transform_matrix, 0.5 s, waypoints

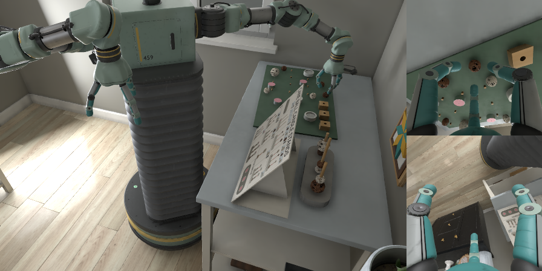R 424 -157 371, 0 0 -100, 0 100 0, 142, tips 0 -82 147, 71 41 147, -71 41 147. L 60 813 63, 0 0 -100, 93 -37 0, 56, tips 0 36 146, 31 -18 147, -31 -18 147. Base. Camera 1158 -114 857, -74 20 -65, 26 97 0
right matrix: -1.000 0.000 -0.002 0.424 0.000 1.000 -0.001 -0.157 0.002 -0.001 -1.000 0.371; gripper: 0.142; thumb: 0.000 -0.082 0.147; index: 0.071 0.041 0.147; middle: -0.071 0.041 0.147
left matrix: 0.368 0.930 -0.002 0.060 0.930 -0.368 -0.001 0.813 -0.002 -0.002 -1.000 0.063; gripper: 0.056; thumb: 0.000 0.036 0.146; index: 0.031 -0.018 0.147; middle: -0.031 -0.018 0.147
base: 0.000 0.000 0.000

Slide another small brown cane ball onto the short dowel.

right matrix: -1.000 0.000 -0.003 0.424 0.000 1.000 0.000 -0.157 0.003 0.000 -1.000 0.371
left matrix: 0.368 0.930 -0.003 0.061 0.930 -0.368 -0.001 0.814 -0.002 -0.002 -1.000 0.028; gripper: 0.041; thumb: 0.000 0.029 0.146; index: 0.024 -0.014 0.147; middle: -0.023 -0.013 0.147
